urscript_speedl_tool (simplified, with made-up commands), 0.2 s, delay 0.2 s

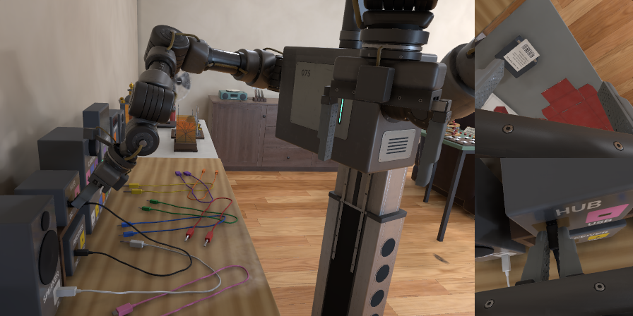R -336 349 737, -66 74 -11, -16 0 99, 12. L 171 120 412, 0 100 0, 77 0 -64, 110. Base. Camera 534, 2 29 96, 100 -6 0

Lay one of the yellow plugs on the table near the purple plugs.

right: speedl(in_tool([-0.017, 0.002, -0.049, 0.00, 0.00, 0.00]), a=5)
right: rq_move(202)
left: speedl(in_tool([0.000, 0.000, 0.000, 0.00, 0.00, 0.00]), a=5)
left: rq_move(0)
set_base([0.000, 0.000, 0.00])
